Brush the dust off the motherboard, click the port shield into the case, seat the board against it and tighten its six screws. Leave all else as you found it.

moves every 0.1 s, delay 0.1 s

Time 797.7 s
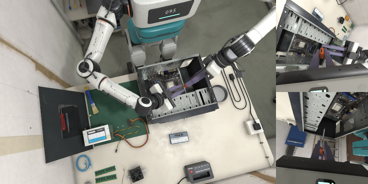C577 R555696305573553542450500587016e444669319 L560685308454585474448450431020e645626378

hold
hold
hold
hold
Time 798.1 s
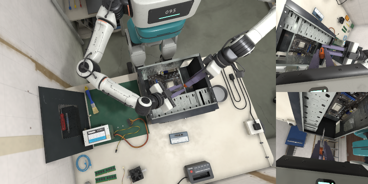C577 R555696305574553542450500587004e444669319 L560685308454585474448450431020e645626378

hold
hold
hold
L500500500500500500525
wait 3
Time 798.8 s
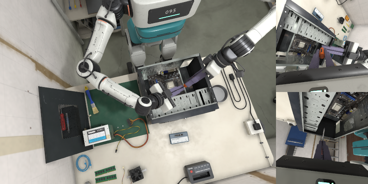C577 R555696305574553542451500587004e444669319 L560685308454585474448450431024e645626378

R500500500
hold
L505490503
L516472509
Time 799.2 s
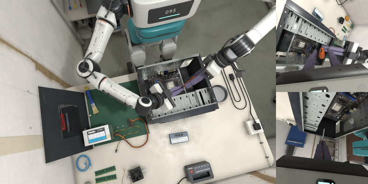C577 R555696305573553542450500587004e444669319 L562682309454585474448450431045e646626379

L522463512500501499500
L522469512499504498500
L520483509498508496470
L518498507496512494500
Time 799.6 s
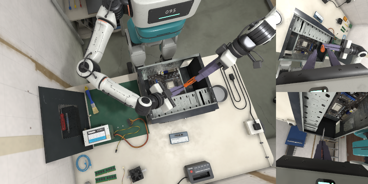C577 R555696305573553542450500587004e444669319 L571671314455586475440451437045e650624386

R495501500497498500500 L517508505495515493500
R485504500492494500500 L517511505495516493500
R478506500489490501500 L517511504495516493500
R475507500488488501500e493494502 L516511504495516492500
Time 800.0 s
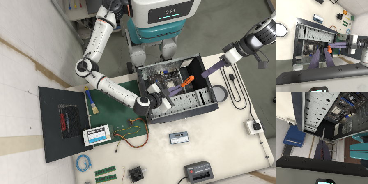C577 R549697305570558542443508582004e442668320 L578675316458588478424453455015e652628388

R474506500487488501500e492492502 L517510504495515492500
R474507500487488502500e491493503 L517510505496515492500
R474507500487488502500 L517510505496515492500
R474507500487488501500 L517510503495515493500
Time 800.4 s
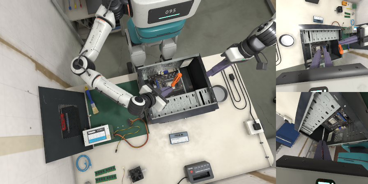C577 R537701305560569541428524565004e438665321 L586680318465592481410462481015e654630389

R474506499488487501500 L516510504495516493500
R474507499488487502500 L516511504495516492500
R475507499487488502500 L517511504495515492500
R475506499487488501500 L518510504495515492500
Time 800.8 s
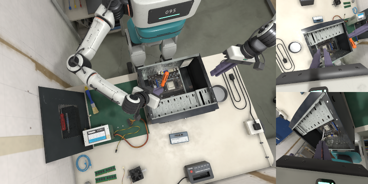C577 R525704304551578537417533544004e433664324 L593684319471594481404472506015e656633392

R475506499487488501500 L517509504495516492500e504502508
R474507499487488501500e485494509 L517510503495515493500
R474506499487488502500 L517510503495515493500
R475506498488488502500 L517510504495516492500
